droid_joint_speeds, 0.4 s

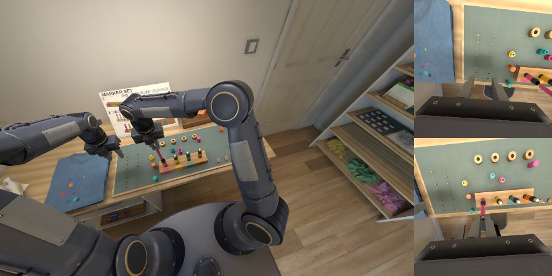R joints -34 49 14 75 -26 73 55, 442 105 244, 0 0 -100, 1 -100 0, 9. L joints 6 25 -1 96 -23 59 6, 471 297 200, 0 0 -100, 1 -100 0, 40. Torso joints 552. Base. Camera 45 -19 758, 59 -17 -79, -28 -96 0

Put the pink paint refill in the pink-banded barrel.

[0.01, 0.02, -0.01, 0.02, -0.01, -0.04, 0.00, 0.93, 0.00, 0.00, 0.00, 0.00, 0.00, 0.00, 0.00, 0.64, 0.000, 0.000, 0.000, 0.000]
